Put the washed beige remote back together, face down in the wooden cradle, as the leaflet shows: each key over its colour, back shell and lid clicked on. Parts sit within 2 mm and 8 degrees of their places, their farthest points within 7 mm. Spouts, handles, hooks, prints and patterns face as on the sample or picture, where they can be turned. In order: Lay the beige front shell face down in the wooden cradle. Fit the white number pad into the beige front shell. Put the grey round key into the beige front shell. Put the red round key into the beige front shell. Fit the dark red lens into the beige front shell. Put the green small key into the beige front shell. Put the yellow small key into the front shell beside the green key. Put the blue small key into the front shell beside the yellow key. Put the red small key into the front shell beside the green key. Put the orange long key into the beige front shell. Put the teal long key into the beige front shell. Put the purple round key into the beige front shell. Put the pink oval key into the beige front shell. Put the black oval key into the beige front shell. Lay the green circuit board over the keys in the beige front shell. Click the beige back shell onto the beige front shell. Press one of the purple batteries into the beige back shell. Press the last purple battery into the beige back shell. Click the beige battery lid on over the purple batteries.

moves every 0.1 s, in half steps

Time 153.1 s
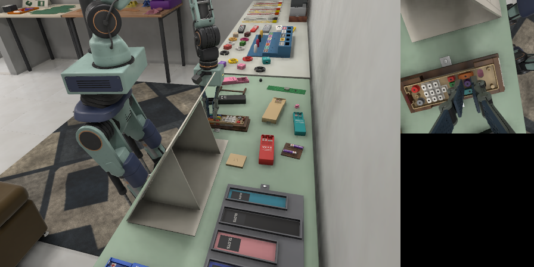C535 R504639486500600499404500527018e481491521

R499476502
R503472503
R517474505500496500500
R533480508500490500500
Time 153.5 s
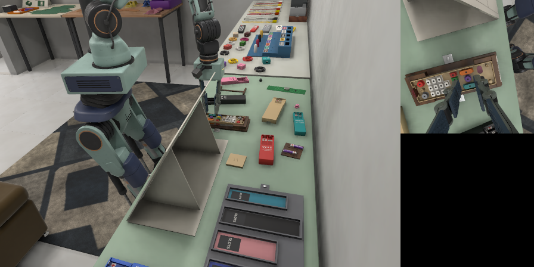C535 R505633487500600499404500526028e478488523

R562488514500480500500
R586496520500474500500
R605500526500468500500e530542526
R612500527500466500500
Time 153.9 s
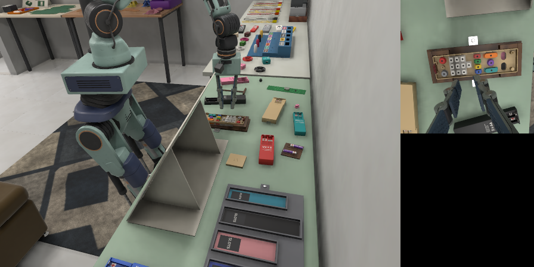C535 R522632491499600499400500508028e481493528

R618500529500464500500
R621500529501464498500
R619500527501464498500
R619500527501464498500
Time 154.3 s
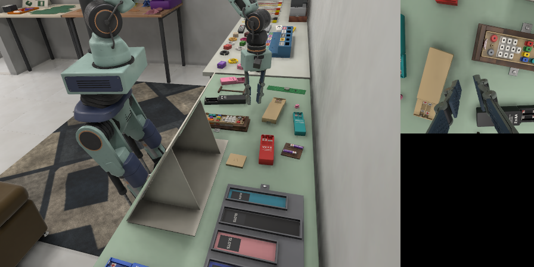C535 R548632497499600499402499481028e490505529

R618500529501464498500
R618500529501464496500e544572486
R617502528501466496500
R612504527500466497500
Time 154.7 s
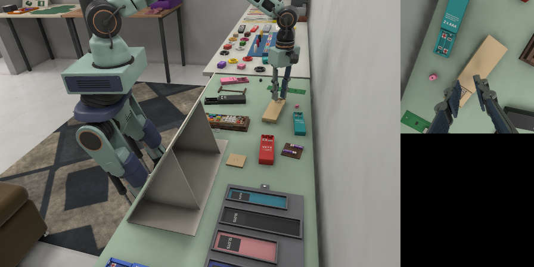C535 R574632503499600499411498455028e500522526

R596508521501472498500
R575512518503478497500
R546516511503486497500
R522516506501494496500
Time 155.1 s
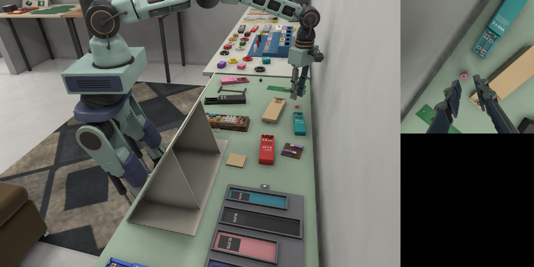C535 R590635507498600499420498440028e507540516

R510514501
R504508501
hold
hold
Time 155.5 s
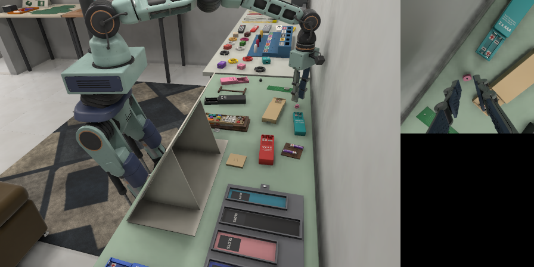C535 R591637507500600499420500440028e507542516

R502500501
hold
hold
R498510499
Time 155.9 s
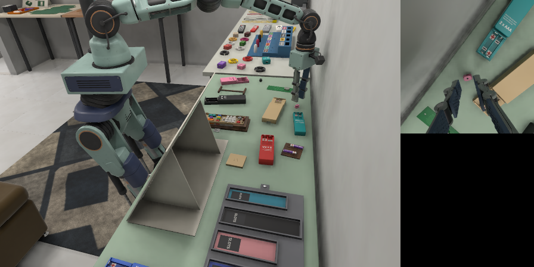C535 R591637507500600500420500440028e507542516

R498522499
R500528500502502501500
R500526500
R498522499
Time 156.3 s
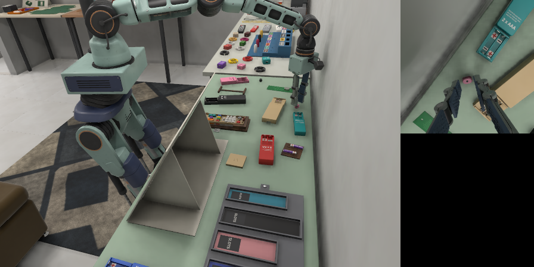C535 R591642507499600500420500441028e508546515

R500514500
hold
hold
R500500500
hold
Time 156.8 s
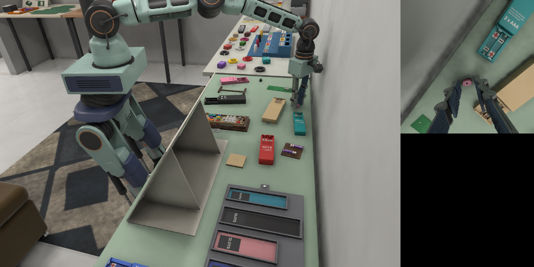C535 R591644507500600500420500441028e508547515

R500500500500500500486
hold
hold
hold
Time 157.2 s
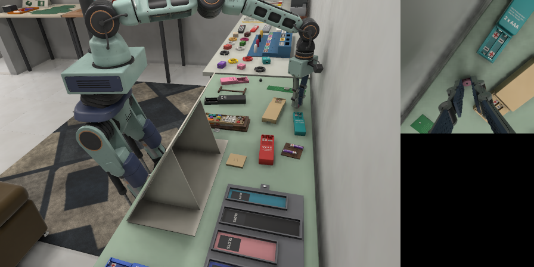C535 R591644507500600500420500441017e508547515

R500500500500500500495
hold
hold
R500488500
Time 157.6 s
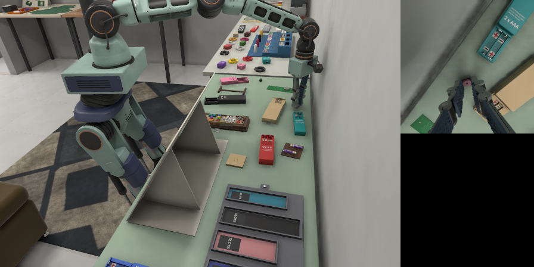C535 R591644507500600500420500441017e508547515

R500474500
R500458500
R496450499
R483454495499496502500
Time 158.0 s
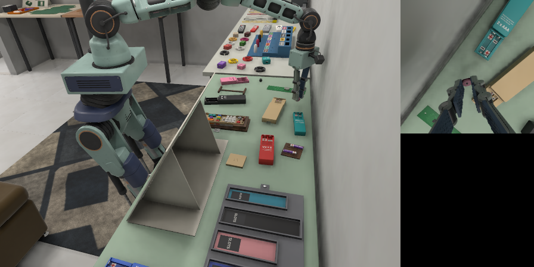C535 R590634507500600500420500440017e507540516

R467462492499492502500
R440478487500488500500
R411492480500482500500e460402540
R389500478499478502500
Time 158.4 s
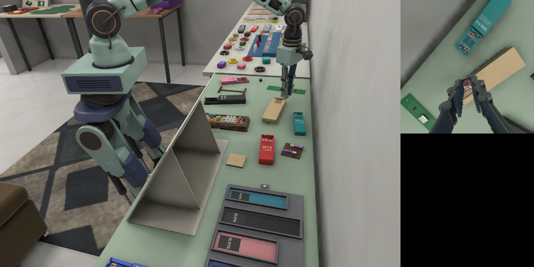C535 R575630503501600500427501432017e501522523

R384500475499478502500
R378502473500478503500
R378500473500478503500
R381502473499476504500
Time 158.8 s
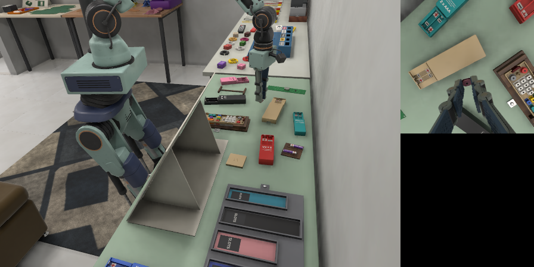C535 R549630498501600500440501420017e490502523

R379502471499476504500e458440484
R378502473500476503500
R378500473500478503500
R381500473500478503500
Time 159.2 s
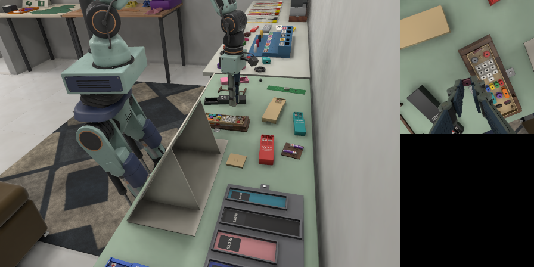C535 R523630492500600500455500411017e481489517

R381502473500478503500
R386504475499478502500
R399504478499480502500
R425510482500486503500
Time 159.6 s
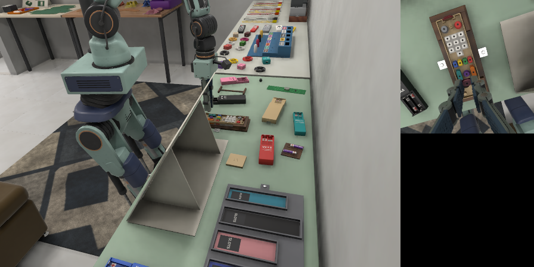C535 R500631487500600500470500405017e472480507

R454516489500492503500
R480520496
R494520500500498500500
R498516499
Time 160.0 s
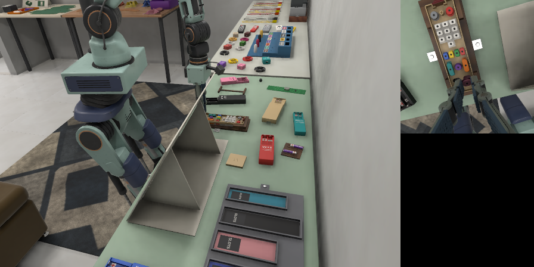C535 R495635486499600500473500404017e474481501

R501510498500500500500
hold
R502502501
hold
hold
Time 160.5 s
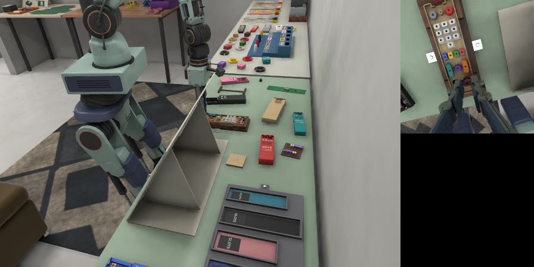C535 R496636486499600500472500404017e475482501

R500506500
R499510502
R500510500
R498508499
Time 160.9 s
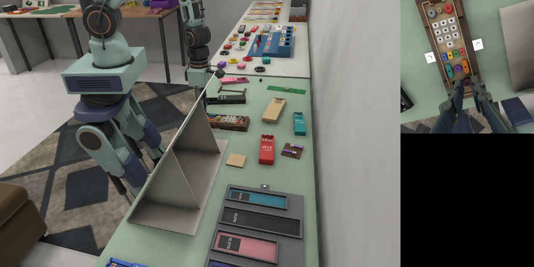C535 R495638486499600500472500404017e477483500

R500506500
R500506500
R500506500
hold
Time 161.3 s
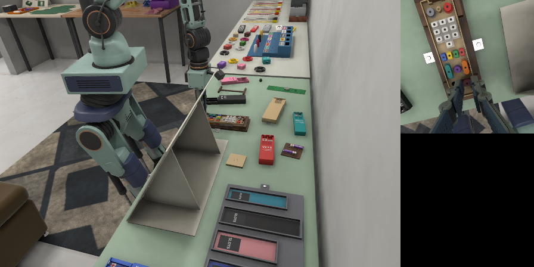C535 R495639486499600500472500404017e478484498

hold
R500500500
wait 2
R500500500500500500510
R500500500500500500504
hold
